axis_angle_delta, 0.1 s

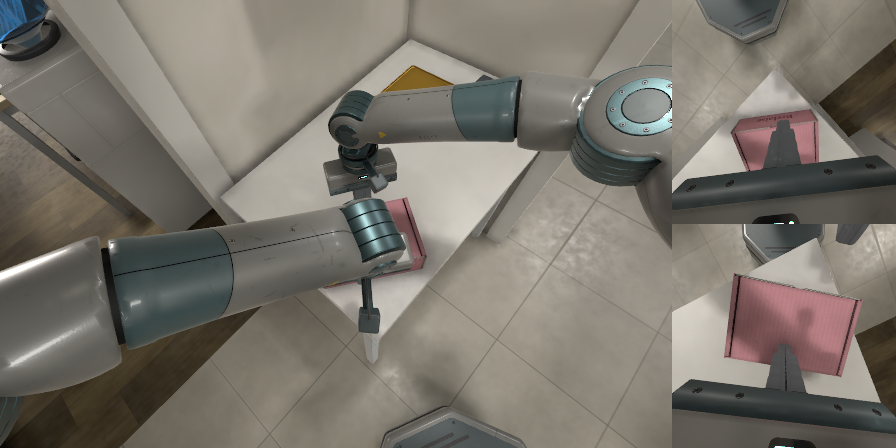R 714 -20 890, -11 2 -99, 16 99 0, 0. L 564 48 957, 18 -3 -98, 20 98 0, 0. Base. Camera 370 113 1539, 47 -9 -88, -37 -92 -10

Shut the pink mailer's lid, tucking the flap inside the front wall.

right position: -0.5 -0.9 3.3; rotation: 0.46 -0.89 0.05 0.5; gripper: 0.5
left position: -0.8 0.1 1.1; gripper: 1.5
base: 0.0 0.0 0.0
